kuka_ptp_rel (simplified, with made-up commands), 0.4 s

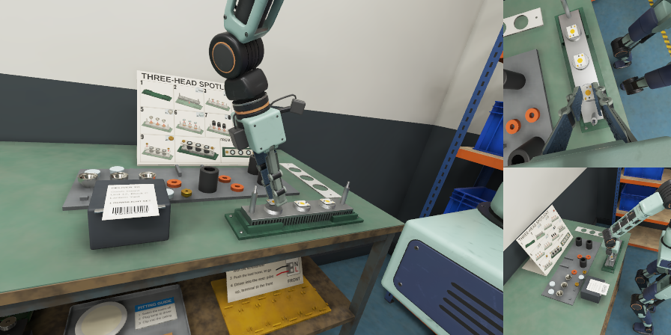R joints -65 41 -38 117 4 45 119, 382 118 77, -2 -44 -90, -100 3 1, 23. Torso joints 363. Base. Camera -16 397 291, 83 -45 -33, -42 -90 15

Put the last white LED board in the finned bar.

PTP_REL {A1 0.53, A2 1.29, A3 0.70, A4 0.01, A5 0.65, A6 -1.24, A7 -0.08}
GRIP(17.2)
